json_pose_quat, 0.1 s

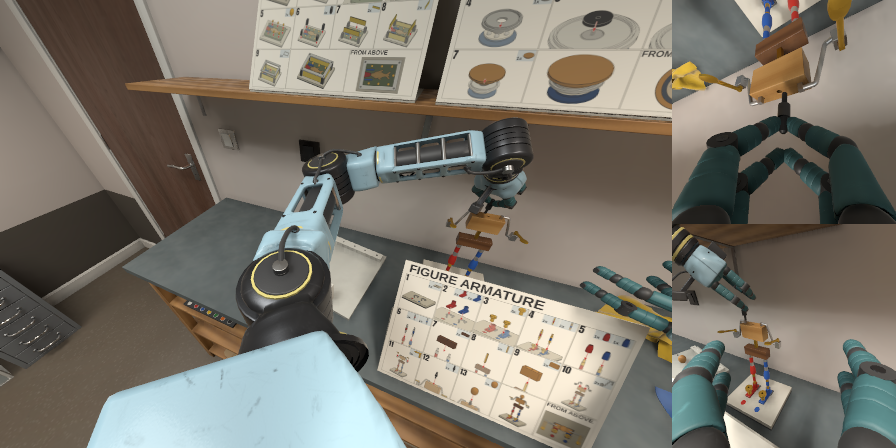R 643 164 337, 21 97 -8, 98 -21 0, 112, tips 19 -66 131, 19 66 131, -19 66 131, -19 -66 131. L 595 415 368, 65 30 -70, -38 92 5, 2, tips 18 8 130, 19 -9 130, -19 -5 130, -19 6 130. Base. Head 72 38. Camera 81 84 653, 23 75 -62, 95 -30 0
{"right": {"position": [0.643, 0.164, 0.337], "rotation": [0.428, -0.573, -0.461, -0.526], "gripper": 0.112, "thumb": [0.019, -0.066, 0.131], "index": [0.019, 0.066, 0.131], "middle": [-0.019, 0.066, 0.131], "ring": [-0.019, -0.066, 0.131]}, "left": {"position": [0.595, 0.415, 0.368], "rotation": [0.376, -0.171, 0.906, 0.097], "gripper": 0.002, "thumb": [0.018, 0.008, 0.130], "index": [0.019, -0.009, 0.130], "middle": [-0.019, -0.005, 0.130], "ring": [-0.019, 0.006, 0.130]}, "base": [0.000, 0.000, 0.000], "head": [1.264, 0.668]}

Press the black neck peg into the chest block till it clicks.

{"right": {"rotation": [0.428, -0.572, -0.462, -0.526]}, "left": {"position": [0.612, 0.416, 0.367], "rotation": [0.380, -0.169, 0.904, 0.097], "gripper": 0.000, "thumb": [0.018, -0.005, 0.124], "index": [0.019, 0.012, 0.119], "middle": [-0.019, 0.014, 0.119], "ring": [-0.019, -0.013, 0.119]}}
